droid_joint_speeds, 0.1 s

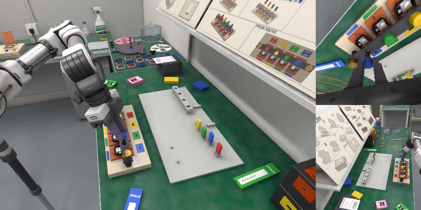R joints -51 103 75 135 87 80 122, 612 -144 105, 30 -17 -94, 48 87 0, 20. Torso joints 573. Base. Camera 601 -566 506, 23 77 -59, 95 -30 -2

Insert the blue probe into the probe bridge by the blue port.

[-0.03, -0.05, 0.10, 0.05, 0.11, -0.05, -0.01, 0.85, -0.001, 0.000, 0.000, 0.00]
